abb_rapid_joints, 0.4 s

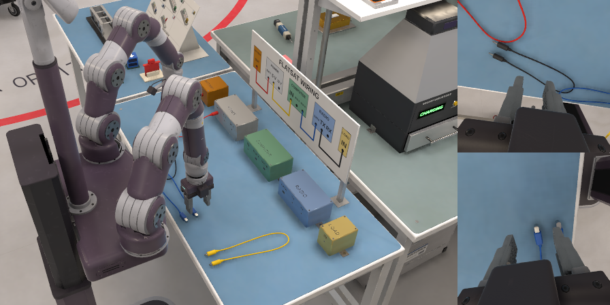R joints -41 38 17 118 -1 7 124, 300 18 64, 0 0 -100, -99 -12 0, 55. L joints 32 22 22 104 -1 35 -29, 368 380 169, -3 -1 -100, 3 -100 1, 31. Torso joints 790. Base. Camera -144 -1071 1349, 34 66 -67, 90 -44 1
T_ROB_R: MoveAbsJ [-40.8,37.8,16.8,118.4,-0.6,6.9,124.5], vmax, fine, tool0;
T_ROB_R: g_MoveTo 55.5;
T_ROB_L: MoveAbsJ [31.6,21.5,22.0,103.8,-0.7,34.6,-29.4], vmax, fine, tool0;
T_ROB_L: g_MoveTo 31.5;
Set_torso [789.6];
Set_base [0.0,0.0,0.0];

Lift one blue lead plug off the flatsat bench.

T_ROB_R: MoveAbsJ [-40.4,41.2,19.3,116.9,2.7,2.0,120.7], vmax, fine, tool0;
T_ROB_R: g_MoveTo 31.5;
Set_base [0.0,0.1,0.0];
